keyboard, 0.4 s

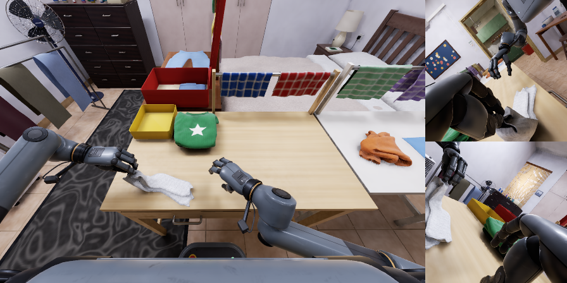R 24 490 237, -32 88 36, -56 -48 67, 50, tips 17 14 124, 27 80 125, 6 80 125, -16 80 121. L -298 472 257, 48 88 1, -88 48 -2, 0, tips 17 -47 120, 24 -58 125, 6 -57 125, -13 -50 121. Base. Head 0 50. Camera 1350, 0 77 64, 100 0 0

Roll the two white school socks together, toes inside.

L> a20 f38 s5 k1 q3 j12
